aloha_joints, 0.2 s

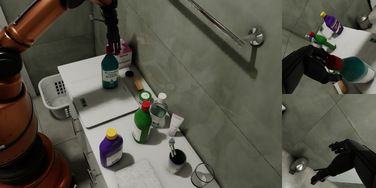R joints -33 48 0 87 -64 38 77, 553 95 329, 0 0 -100, 100 0 0, 81, tips 13 -10 103, 18 89 104, 3 90 105, -11 90 102. L joints 97 27 -32 90 55 83 -149, -86 594 275, 0 0 -100, -100 0 0, 46, tips 13 -7 105, 19 -67 106, 4 -65 106, -10 -62 103. Torso joints 295. Camera 725 357 974, -57 30 -77, 35 93 10
[1.687, 0.479, -0.555, 1.578, 0.958, 1.451, -2.605, 0.57, 0.013, -0.007, 0.105, 0.019, -0.067, 0.106, 0.004, -0.065, 0.106, -0.010, -0.062, 0.103, -0.578, 0.842, -0.001, 1.525, -1.117, 0.668, 1.338, 1.00, 0.013, -0.010, 0.103, 0.018, 0.089, 0.104, 0.003, 0.090, 0.105, -0.011, 0.090, 0.102, 0.295]

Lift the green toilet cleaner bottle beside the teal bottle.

[1.687, 0.479, -0.555, 1.578, 0.958, 1.451, -2.606, 0.64, 0.013, -0.007, 0.105, 0.018, -0.071, 0.106, 0.004, -0.072, 0.105, -0.010, -0.071, 0.102, -0.578, 0.842, -0.001, 1.525, -1.117, 0.668, 1.338, 1.00, 0.013, -0.010, 0.103, 0.018, 0.089, 0.104, 0.003, 0.090, 0.105, -0.011, 0.090, 0.102, 0.295]
